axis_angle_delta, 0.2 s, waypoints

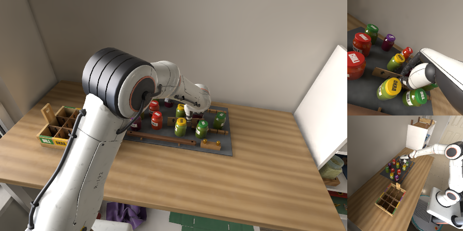R 699 -272 68, 9 0 -100, 99 -14 9, 0, tips 23 57 176, 28 74 178, 9 62 100, -14 57 89, -30 56 80. Base. Camera -43 -206 743, 74 2 -67, 9 -99 7

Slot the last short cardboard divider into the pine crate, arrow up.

position: 0.0 0.0 1.3; gripper: 0.0; thumb: 0.1 2.1 -0.8; index: 0.0 -2.2 -1.0; middle: 0.0 0.0 -0.4; ring: 0.0 0.0 -0.4; little: 0.1 0.0 -0.2
base: 0.0 0.0 0.0
